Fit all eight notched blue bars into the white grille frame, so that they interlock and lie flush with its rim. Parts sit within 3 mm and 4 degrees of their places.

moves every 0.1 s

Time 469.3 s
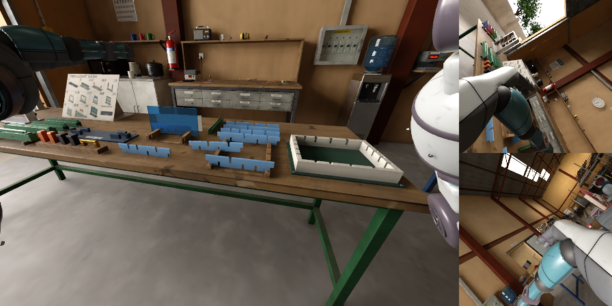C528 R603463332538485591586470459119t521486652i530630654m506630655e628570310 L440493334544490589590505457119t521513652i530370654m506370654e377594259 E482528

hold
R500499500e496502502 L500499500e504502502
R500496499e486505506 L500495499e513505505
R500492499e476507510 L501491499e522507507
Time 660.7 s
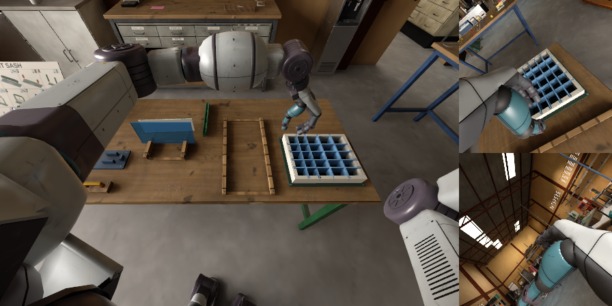C555 R659461268589485543537470412119t521486652i530630654m506630655e609594276 L561617362481598502402481502040t521473653i534412654m509412654e433558356 E524555

hold
hold
hold
hold
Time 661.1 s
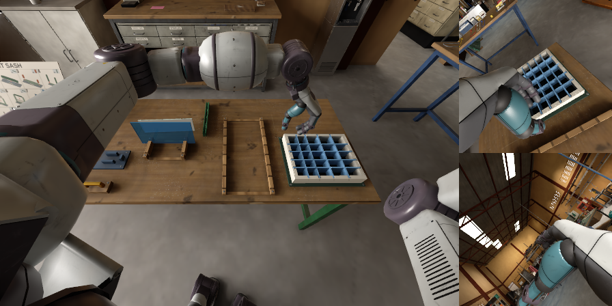C555 R659461268589485543537470412119t521486652i530630654m506630655e609594276 L561617362481598502402481502040t521473653i534412654m509412654e433558356 E524555

hold
hold
hold
hold
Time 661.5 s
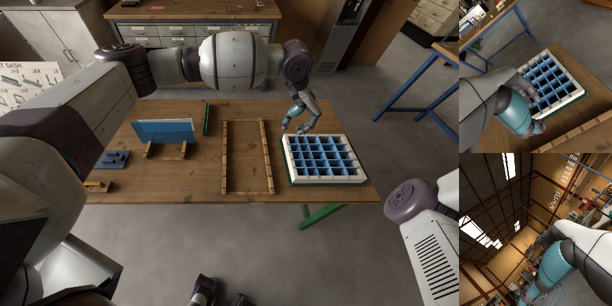C555 R659461268589485543537470412119t521486652i530630654m506630655e609594276 L561617362481598502402481502040t521473653i534412654m509412654e433558356 E524555

done
